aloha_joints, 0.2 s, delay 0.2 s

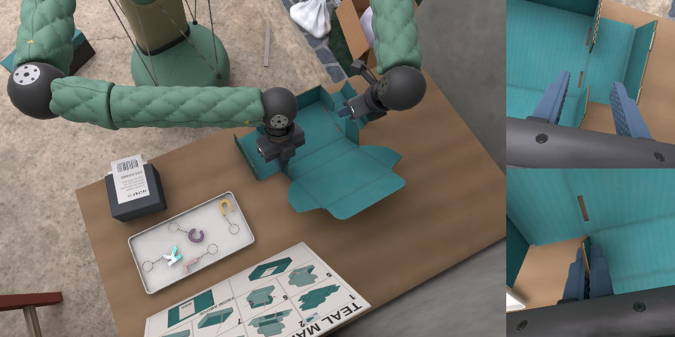R joints 95 32 -94 87 77 -80 64, 943 -119 42, 32 -5 -95, 14 99 0, 2. L joints 100 18 -99 58 112 -108 32, 937 103 107, -36 5 -93, 15 99 0, 45. Torso joints 447. Base. Camera 1122 -373 849, -25 21 -94, 59 81 2
[1.749, 0.321, -1.729, 1.016, 1.953, -1.881, 0.564, 0.41, 1.656, 0.555, -1.637, 1.517, 1.339, -1.405, 1.125, 0.02, 0.447, 0.000, 0.000, 0.000]

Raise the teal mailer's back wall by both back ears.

[1.704, 0.276, -1.751, 0.932, 1.932, -1.846, 0.522, 0.41, 1.658, 0.609, -1.686, 1.685, 1.051, -1.303, 1.309, 0.00, 0.451, 0.000, 0.000, 0.000]
